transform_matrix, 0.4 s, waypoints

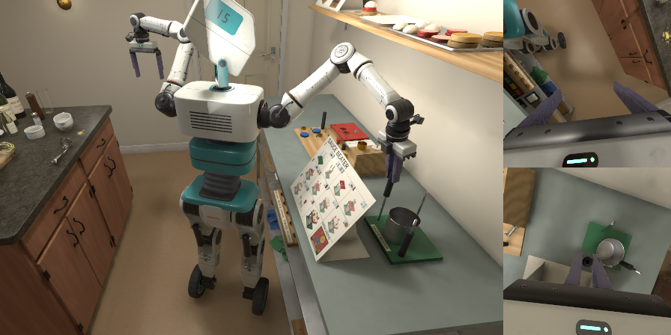R -58 -673 229, 11 -18 -98, -86 -51 0, 21. L 329 502 384, 0 0 -100, 0 100 0, 128. Base. Camera -989 -422 835, 79 23 -56, 27 -96 -1
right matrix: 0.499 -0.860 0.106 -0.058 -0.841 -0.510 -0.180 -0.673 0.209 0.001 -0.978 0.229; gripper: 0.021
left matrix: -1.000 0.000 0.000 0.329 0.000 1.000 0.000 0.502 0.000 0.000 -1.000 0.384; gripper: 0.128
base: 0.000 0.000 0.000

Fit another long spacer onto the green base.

right matrix: 0.499 -0.860 0.108 -0.057 -0.841 -0.511 -0.180 -0.673 0.210 0.000 -0.978 0.147; gripper: 0.000
left matrix: -1.000 0.000 0.000 0.329 0.000 1.000 0.000 0.501 0.000 0.000 -1.000 0.384
